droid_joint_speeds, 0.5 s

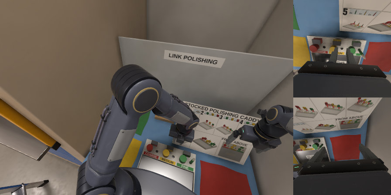R joints -18 10 -31 110 -17 58 -4, 384 -316 252, 1 0 -100, 0 -100 0, 110. L joints -48 46 -10 106 -11 42 49, 361 -48 148, 0 0 -100, 0 -100 0, 27. Torso joints 592. Base. Camera 48 24 786, 65 22 -73, 32 -95 0

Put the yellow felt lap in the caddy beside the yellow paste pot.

[0.00, 0.00, 0.00, 0.00, 0.00, 0.00, 0.00, 0.00, 0.39, -0.08, -0.07, -0.05, -0.09, 0.00, -0.38, 0.75, 0.000, 0.000, 0.000, 0.000]
